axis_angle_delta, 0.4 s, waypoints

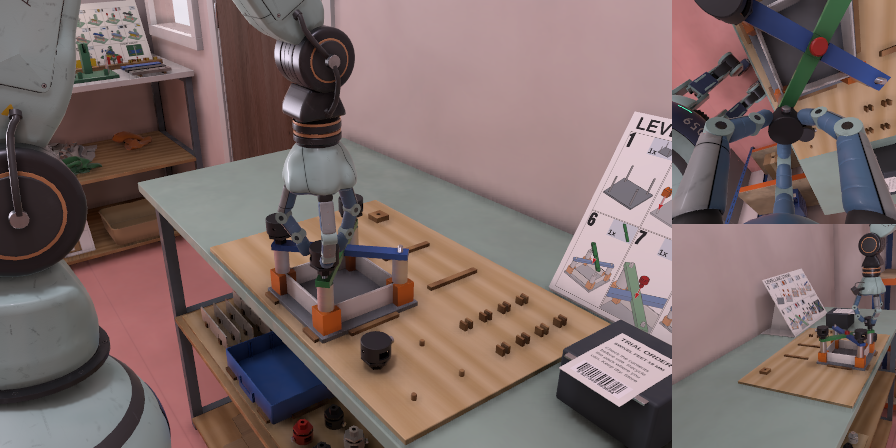R 302 -86 144, 0 0 -100, 38 -93 0, 34, tips 0 -23 146, 22 13 146, -24 14 146. Base. Camera -223 -582 517, 67 60 -42, 66 -75 -3

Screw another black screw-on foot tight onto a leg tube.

position: 0.2 0.0 0.0; rotation: 0.00 0.00 -1.00 45.1; gripper: 1.9; thumb: 0.0 0.9 -0.3; index: -1.0 -0.7 -0.4; middle: 1.1 -0.6 -0.4
